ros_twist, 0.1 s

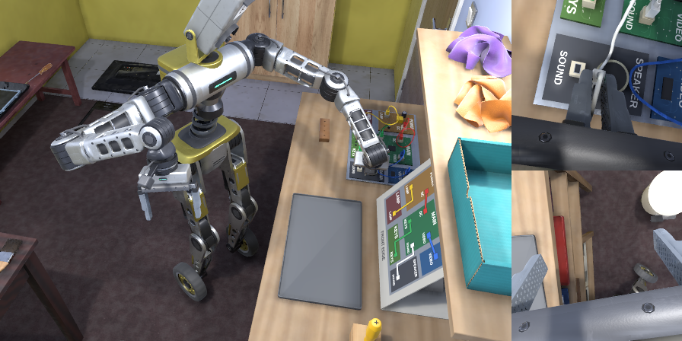R 397 -433 341, 27 -16 -95, -73 -68 -9, 110. L 514 309 62, -33 52 -79, 85 53 0, 11. Base. Camera 1020 -787 1167, -49 51 -70, 72 69 0

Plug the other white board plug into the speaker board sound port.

right_twist: {linear: {x: 0.000, y: 0.000, z: 0.000}, angular: {x: 0.00, y: 0.00, z: 0.00}}
right_gripper: {position: 0.110}
left_twist: {linear: {x: -0.002, y: 0.004, z: -0.027}, angular: {x: 0.00, y: 0.00, z: 0.00}}
left_gripper: {position: 0.000}
cmd_vel: {linear: {x: 0.000, y: 0.000}, angular: {z: 0.00}}
